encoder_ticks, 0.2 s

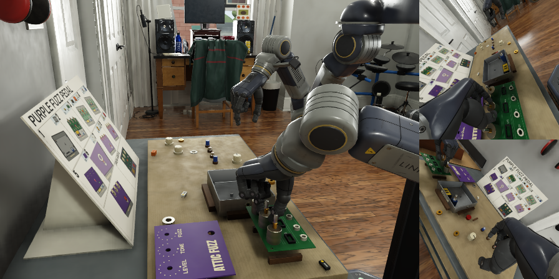R joints 67 38 -57 128 51 -100 1, 398 -214 133, 2 1 -100, 90 43 2, 31, tips 15 15 124, 15 79 125, 6 43 74, -10 40 66, -22 39 59. L joints 59 60 -69 91 87 -82 -46, 481 207 90, 1 -3 -100, -34 94 -3, 9, tips 15 -30 124, 16 -63 125, 6 -45 63, -10 -42 56, -22 -41 51. Torso joints 486. Base. Camera 669 680 405, -17 -93 -34, -99 17 1
2805,2484,1402,3507,2624,906,2065,31,15,15,124,15,79,125,6,43,74,-10,40,66,-22,39,59,2723,2732,1258,3081,3041,1119,1519,9,15,-30,124,16,-63,125,6,-45,63,-10,-42,56,-22,-41,51,486,0,0,2048

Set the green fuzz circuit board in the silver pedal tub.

2806,2484,1402,3507,2624,907,2064,31,15,14,124,15,79,125,6,43,74,-10,40,66,-21,39,59,2705,2753,1276,3089,3051,1108,1549,0,17,-47,119,18,-46,120,6,-45,63,-11,-42,56,-21,-41,51,486,0,0,2048
